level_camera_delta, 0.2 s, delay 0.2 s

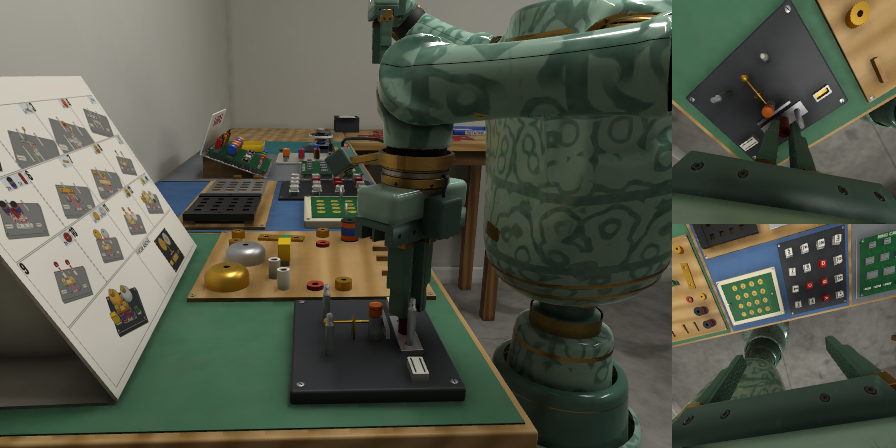R 91 -37 1145, 0 100 0, -6 0 100, 110. L 75 218 498, 0 100 0, 73 0 68, 15. Base. Camera 266, 0 27 96, 100 -1 0

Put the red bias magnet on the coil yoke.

R500500500 L500500500500499499515 B500500500
